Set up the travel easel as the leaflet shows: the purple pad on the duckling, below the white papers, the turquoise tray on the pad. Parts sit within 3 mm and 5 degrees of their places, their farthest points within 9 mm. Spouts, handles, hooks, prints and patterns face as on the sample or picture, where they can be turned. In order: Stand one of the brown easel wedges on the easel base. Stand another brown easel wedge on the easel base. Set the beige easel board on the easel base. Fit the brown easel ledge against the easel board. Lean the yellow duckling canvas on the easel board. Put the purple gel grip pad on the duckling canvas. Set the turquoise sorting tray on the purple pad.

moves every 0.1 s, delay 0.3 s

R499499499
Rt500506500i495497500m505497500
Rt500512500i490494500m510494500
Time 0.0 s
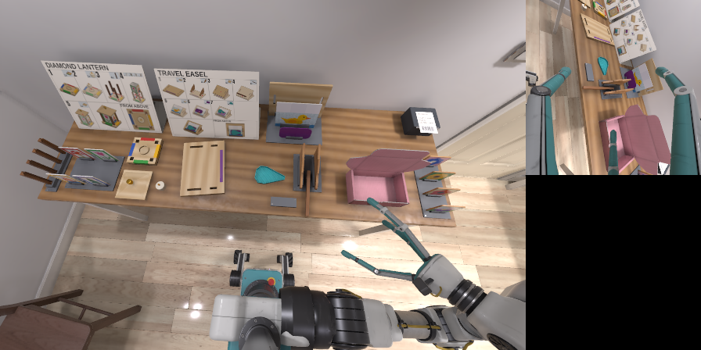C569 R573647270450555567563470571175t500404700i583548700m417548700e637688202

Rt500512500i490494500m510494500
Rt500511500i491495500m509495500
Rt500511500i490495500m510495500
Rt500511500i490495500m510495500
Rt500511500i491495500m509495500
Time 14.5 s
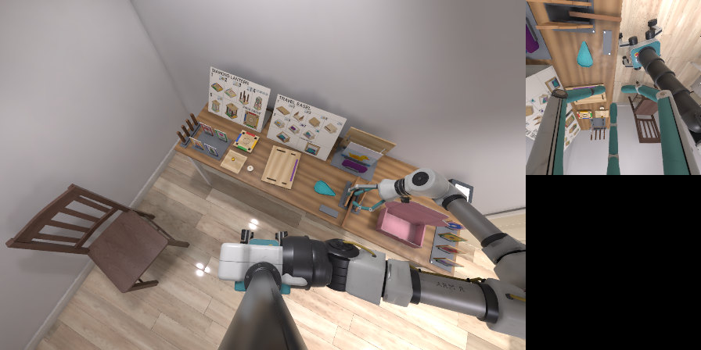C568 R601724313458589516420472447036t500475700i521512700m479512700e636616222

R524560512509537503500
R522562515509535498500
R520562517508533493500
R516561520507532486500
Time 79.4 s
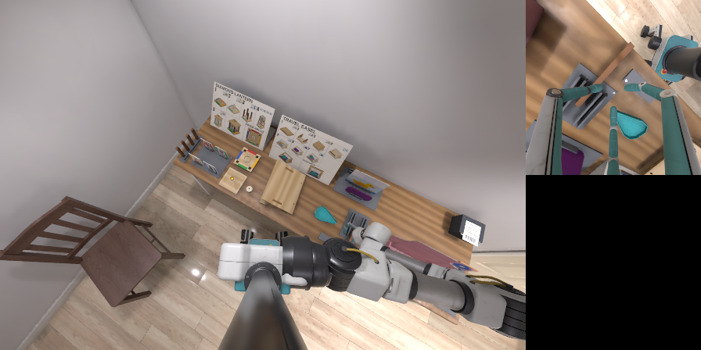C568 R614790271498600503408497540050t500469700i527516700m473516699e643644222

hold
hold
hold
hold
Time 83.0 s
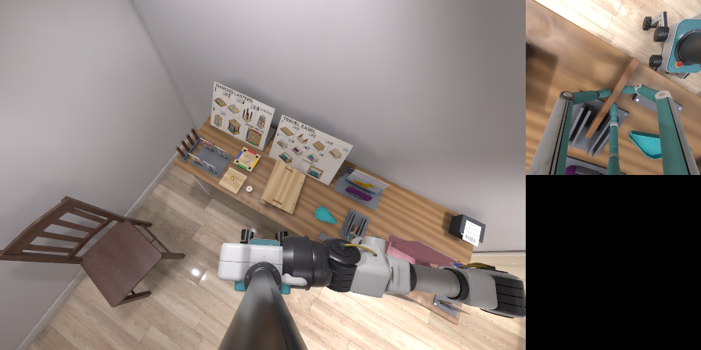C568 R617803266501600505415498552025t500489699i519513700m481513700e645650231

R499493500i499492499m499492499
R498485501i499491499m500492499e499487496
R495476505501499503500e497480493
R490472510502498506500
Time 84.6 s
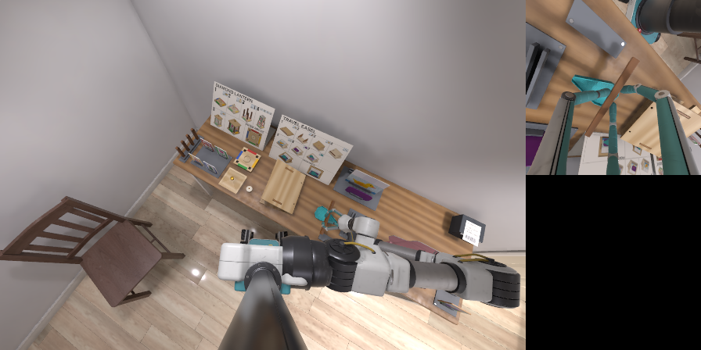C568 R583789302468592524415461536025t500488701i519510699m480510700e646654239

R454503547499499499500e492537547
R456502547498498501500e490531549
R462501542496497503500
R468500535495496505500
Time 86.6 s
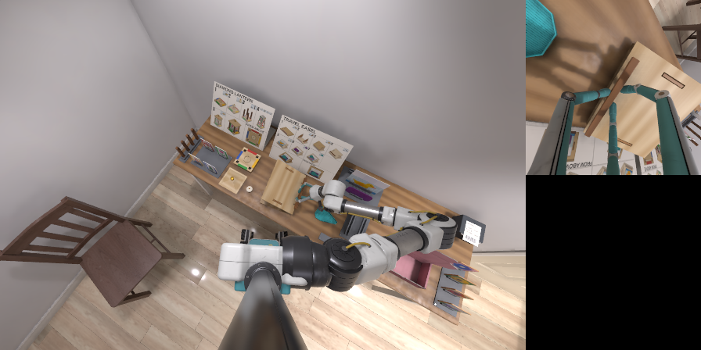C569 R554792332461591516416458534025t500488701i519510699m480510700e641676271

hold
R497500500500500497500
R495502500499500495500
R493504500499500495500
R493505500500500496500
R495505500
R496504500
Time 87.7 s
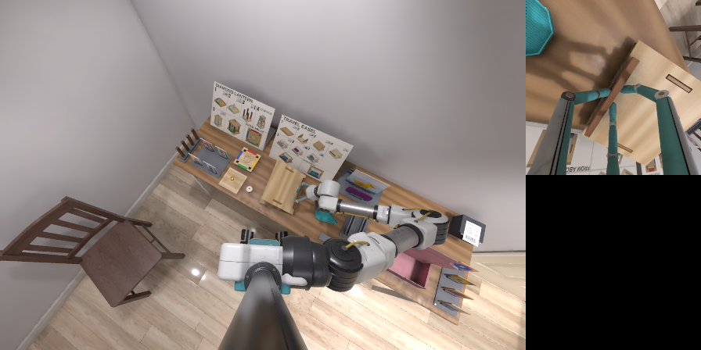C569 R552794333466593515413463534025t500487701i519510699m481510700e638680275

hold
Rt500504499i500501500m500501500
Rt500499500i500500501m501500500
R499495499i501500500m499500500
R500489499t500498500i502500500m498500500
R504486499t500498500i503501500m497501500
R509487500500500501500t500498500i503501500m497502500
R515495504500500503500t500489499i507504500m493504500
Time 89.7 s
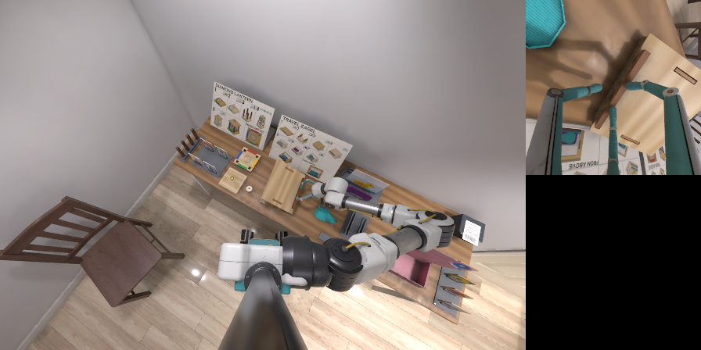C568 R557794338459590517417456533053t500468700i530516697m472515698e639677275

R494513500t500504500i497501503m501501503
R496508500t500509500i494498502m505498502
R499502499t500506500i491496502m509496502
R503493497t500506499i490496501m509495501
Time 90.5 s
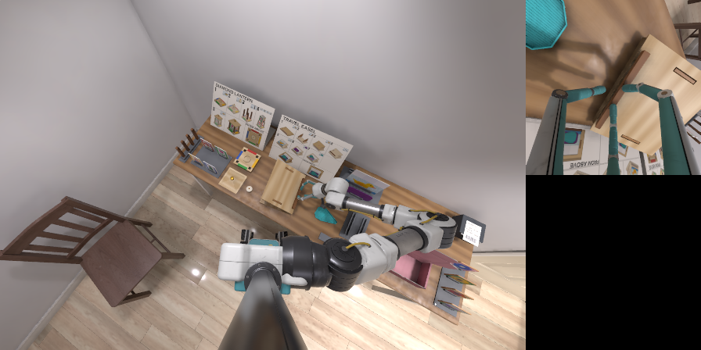C569 R559792336461591516416458533033t500478699i521512699m480511700e641675270

R549470504515484477500t500499500i499499500m500500501
R552470506515482475500t500498501m498502501
R553470507513481474500
R553470507510481475500i502501501m498501500
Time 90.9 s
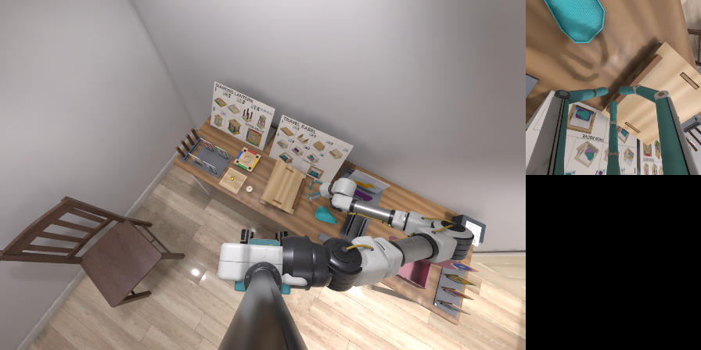C569 R574782337476594525406472516018t500484698i513508697m488507698e645668261

R553470507507480476500
R554470508503479478500
R555470508501478479500
R555471508498477481500
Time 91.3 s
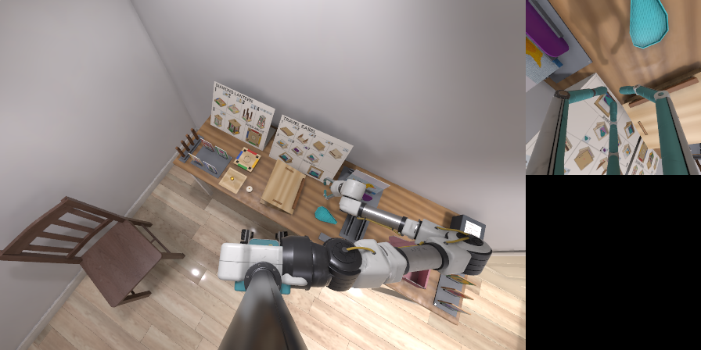C569 R594772341497594535400500491028t500479700i518510699m483510700e646662252

R556472509495475483500
R557474510491473486500
R559476511488472488500
R558480511485470492500
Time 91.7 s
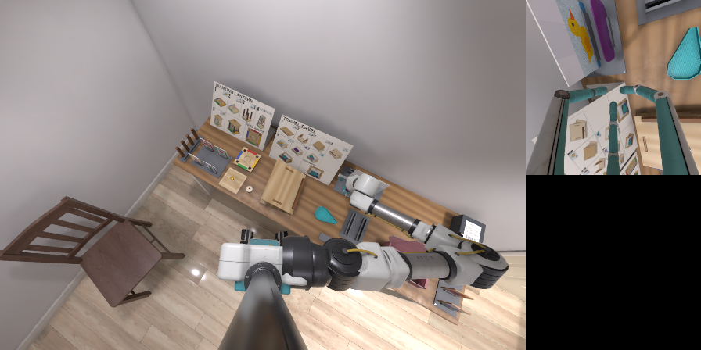C568 R615762344509593535410522464028t500479700i518510700m483510700e647656245

R556484511484470495500
R547489510484472498500
R537494508486476500500
R525497505490482500500
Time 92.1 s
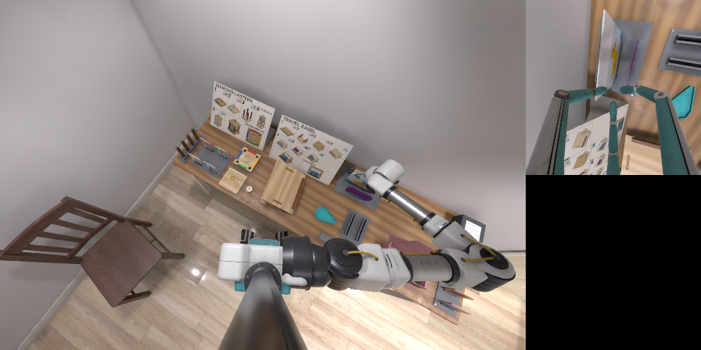C568 R636755347509597522431522432028t500479700i518510700m483510700e647655246

R516498503493488500500
hold
R502499499
hold
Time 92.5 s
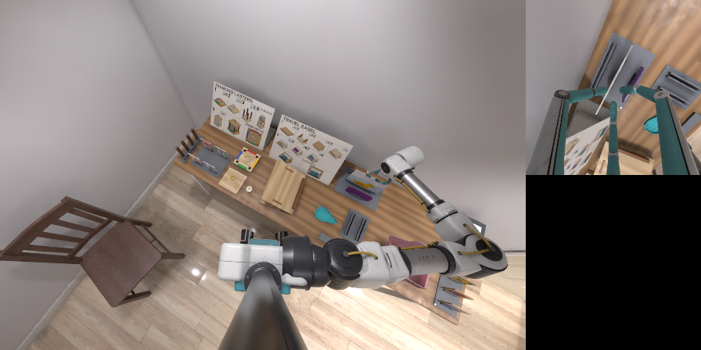C569 R646754349505599510449511415028t500479700i518510700m483510700e646657252

hold
hold
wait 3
R499507500
R499517500
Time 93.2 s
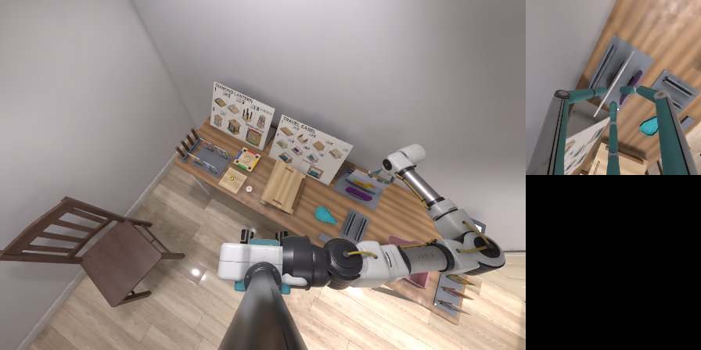C569 R647755349505599509451510414028t500479700i518510700m483510700e646657253

R500527501
R500530502
R501526503
R502519504
R501510503
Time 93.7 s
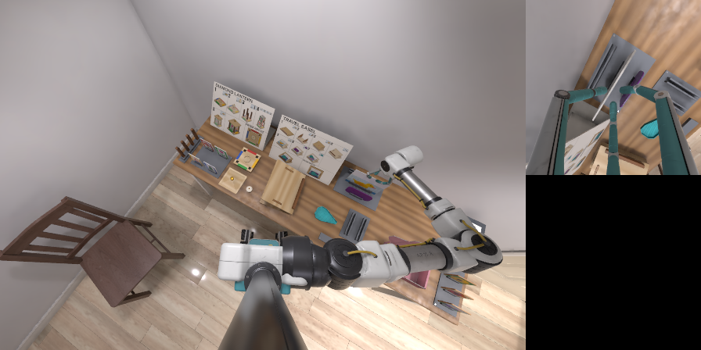C569 R648761349505599509451510413028t500479700i518510700m483510700e646659256

hold
hold
hold
hold
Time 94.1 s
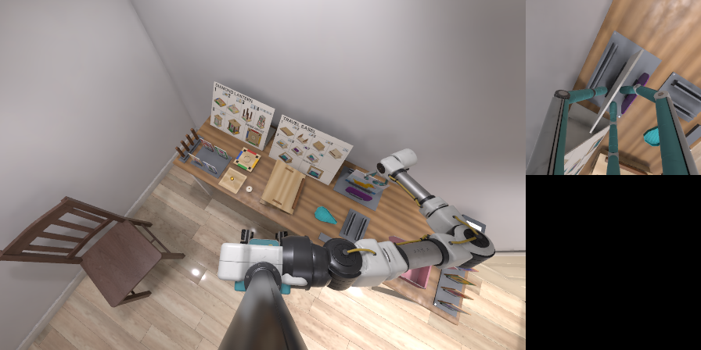C569 R649768351505599509451510413028t500479700i518510700m483510700e645661258

hold
R498498500
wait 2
R498498499t500507499i495497500m504498500
hold
Rt500507499i496498500
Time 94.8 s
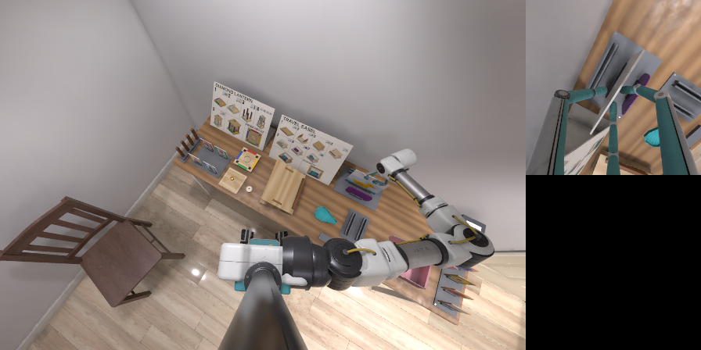C569 R648768351505599509451510414028t500479700i518510700m483510700e645661258

Rt500507499
Rt500507499
Rt500507499
Rt500507499
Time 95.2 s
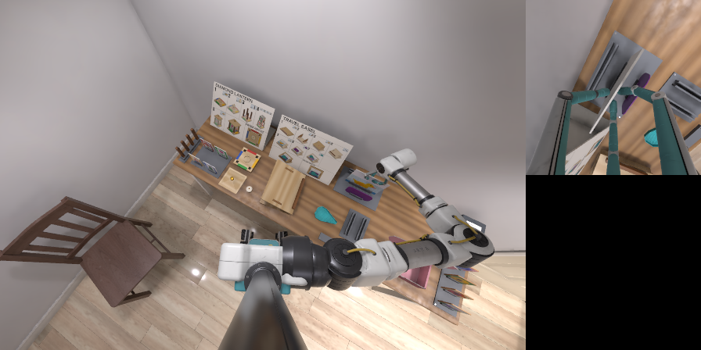C569 R648768351505599509451510414017t500487699i513508700m486508699e645661258

Rt500507498
Rt500507498i501499500m500498500
Ri501497500m501497500
Ri501495499m501495499
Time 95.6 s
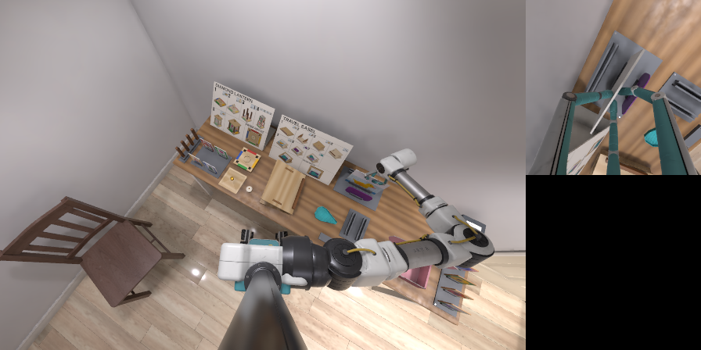C569 R648768351505599509451510414012t500494698i513509700m486509700e645661258

Ri501493499m501493499
Ri500493499m501492499
R499497499i499493499
R499491499
R499482499
R498472499
R497464499500498500500
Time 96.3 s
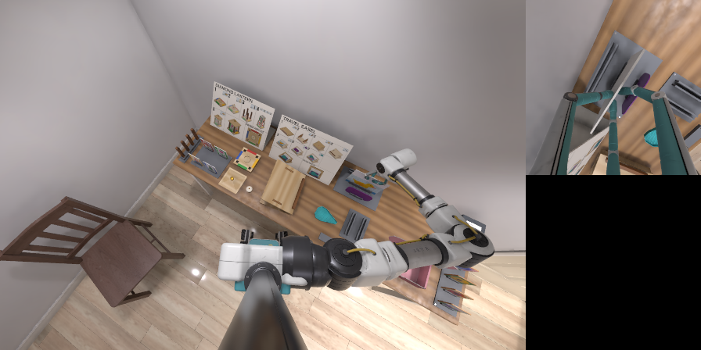C569 R648768351505599509451510414011t500494698i514507699m487507700e645661258

R490458498500491500500
R480454497499484501500
R466454496498476501500
R454456495497471501500
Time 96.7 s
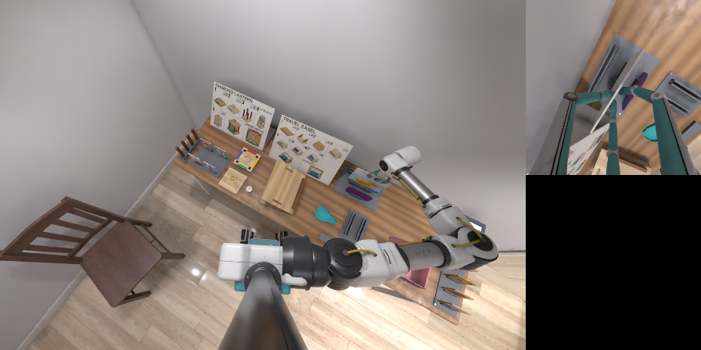C569 R648758351505599509452510413011t500494698i513507699m487507700e646658255

R445463494497470500500
R440468493497471500500
R436475493497472500500
R434480492497473500500
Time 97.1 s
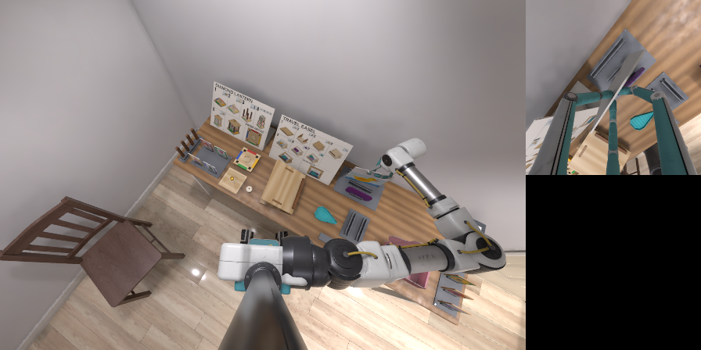C569 R636743350502600508479508403011t500494698i514507700m487507700e646656254

R432485493497474500500
R432489492497475500500e497502524
R431493493497475500500
R431496492497475500500
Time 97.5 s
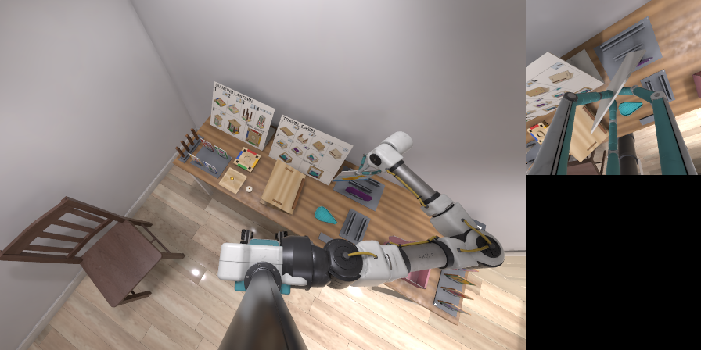C569 R614735347500600505513505401011t500494698i514507700m487507700e645657259

R431501492497474500500
R431505492498474500500
R432510492498474499500
R433514492498473499500e481515545
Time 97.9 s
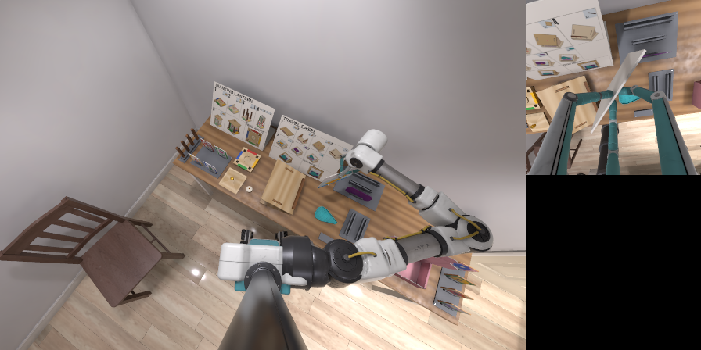C569 R590733345500600502542502409011t500494698i514507700m487507700e643659271

R435520492498471499500e478515546
R439526493498470499500
R449530494499471498500
R460530495499474498500
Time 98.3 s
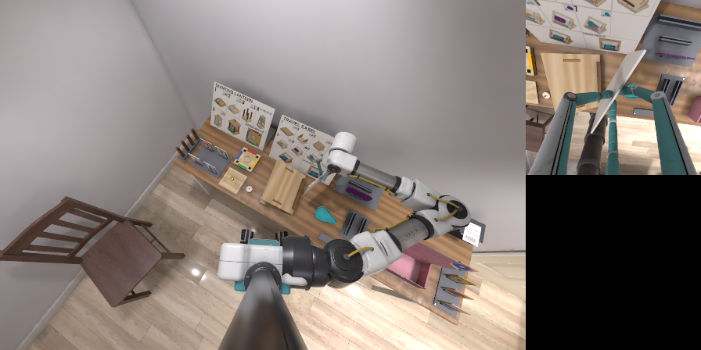C569 R567738342501600499569499428011t500494698i514507700m487507700e636664288

R474525496499481499500
R484517497500487500500
R492509497500493500500
hold
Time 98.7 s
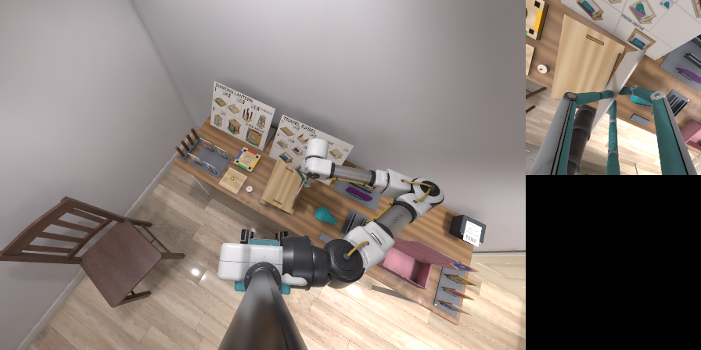C569 R551748340504600498589495456011t500494698i514507700m487507700e628671300

hold
hold
hold
hold
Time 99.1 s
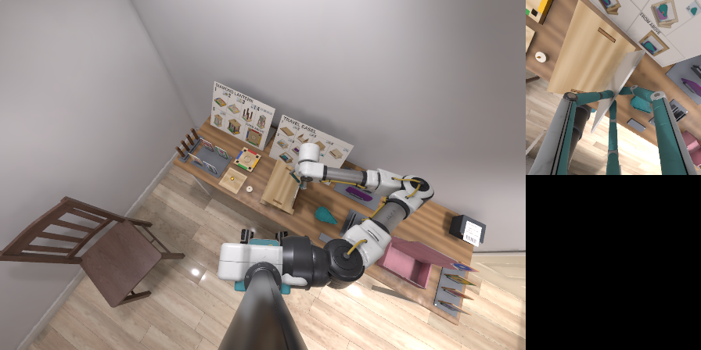C569 R548751339504600498593495463011t500494698i514507700m487507700e627672302

hold
R497504500500500498500
R495509501499500497500
R492514502498500495500
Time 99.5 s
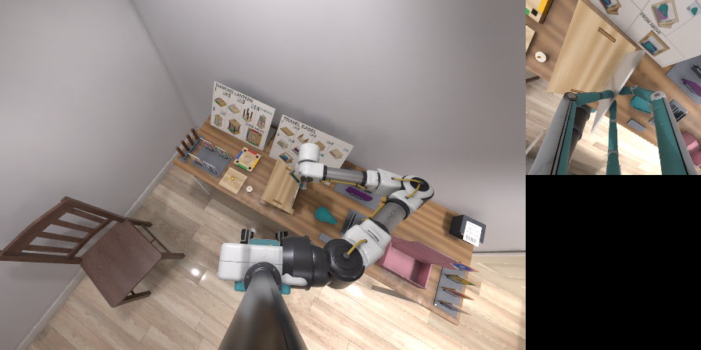C569 R548751339504600498593495463011t500494698i514507700m487507700e627672302

R490515504497501494500
R482514506496500491500
R475511509496500489500
R469510511495500488500e454501542
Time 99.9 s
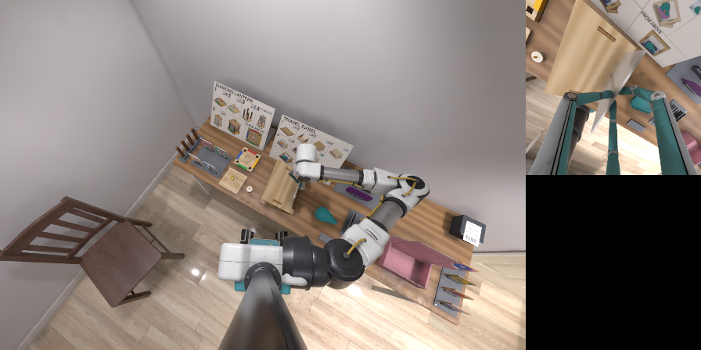C569 R547755340508600496593491463011t500494698i514507700m487507700e622675306

R468509511495500488500e451494542
R469510511496500488500e450494538
R470513510497500489500e449494534
R471515509497500490500e449493530
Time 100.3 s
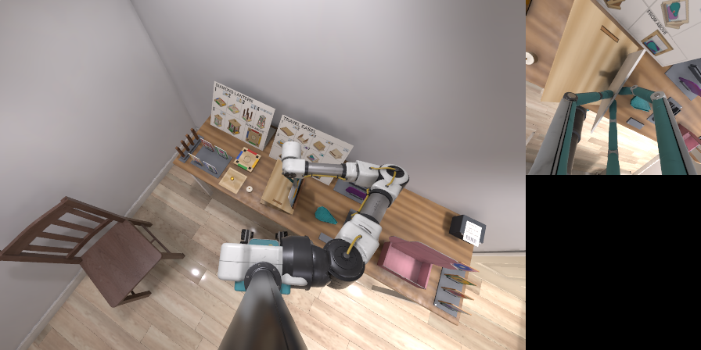C569 R540760343521597490590477464011t500494698i514507700m487507700e607677320

R473516509497500490500e452490526
R477516508497500492500e456491521
R480516507498500493500e462496515
R484516506498500495500e468503510
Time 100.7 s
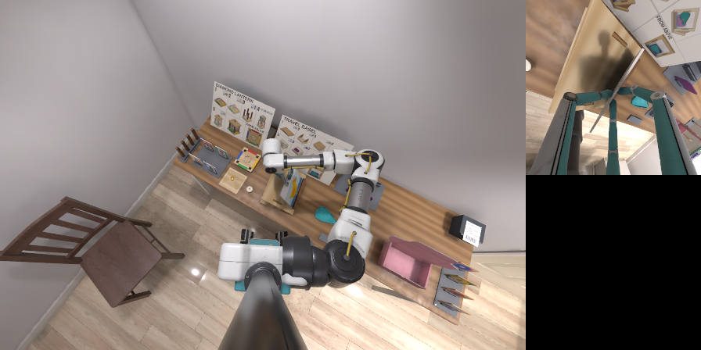C569 R531764346534593485586463466012t500493699i513507699m487507700e589675332

R486516505499500495500
R486516504499500496500
R487516503499500496500
R488514503499500497500i500501500m500501499
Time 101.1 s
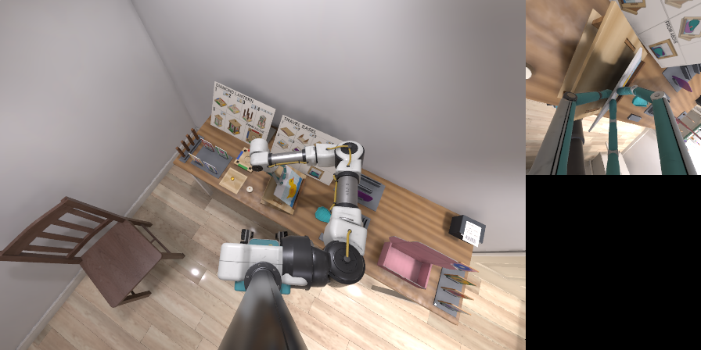C569 R525770349542589482583454467013t500492699i513507699m487507700e576675336

R490511503499500497500i500502500m500502499
R493506501i500502500m500502499
Ri500499501m500499500
R498500499i500495500m500495500
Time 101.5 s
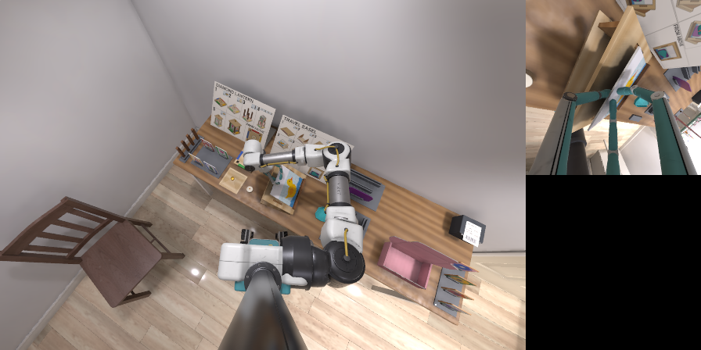C569 R522776350546586480580450468013t500492699i513509699m487509699e568678337

Ri500492500m500492501
hold
hold
Ri500496499m500496499
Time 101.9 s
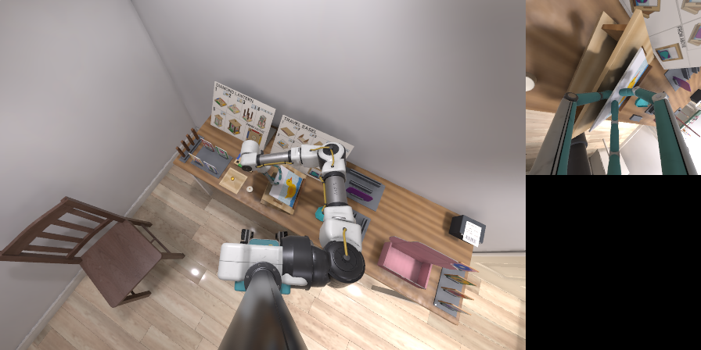C569 R521777350548586480580448468014t500494699i513511700m487511699e566679337

Ri500494498m500495498
R499500499i501493498m498493498
Rm499493498
Ri500492499m500492499
Ri499492499m501492500
